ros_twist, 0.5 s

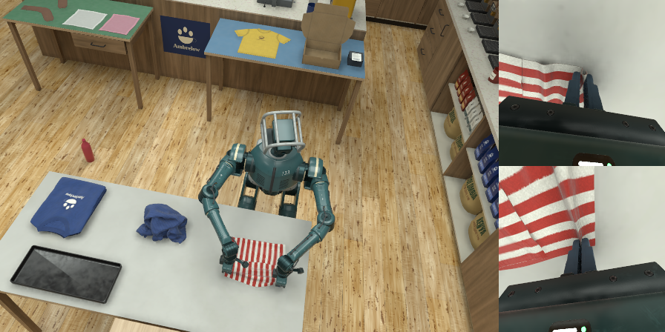R 598 -133 827, 1 0 -100, 100 0 1, 2. L 605 126 815, 1 -1 -100, 100 1 1, 8. Base. Camera 1462 -1 2618, -66 -7 -75, -18 98 7

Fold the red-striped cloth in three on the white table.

right_twist: {linear: {x: -0.004, y: 0.000, z: 0.012}, angular: {x: 0.00, y: 0.00, z: 0.00}}
right_gripper: {position: 0.000}
left_twist: {linear: {x: -0.009, y: 0.000, z: 0.035}, angular: {x: 0.00, y: 0.00, z: 0.00}}
left_gripper: {position: 0.000}
cmd_vel: {linear: {x: 0.000, y: 0.000}, angular: {z: 0.000}}
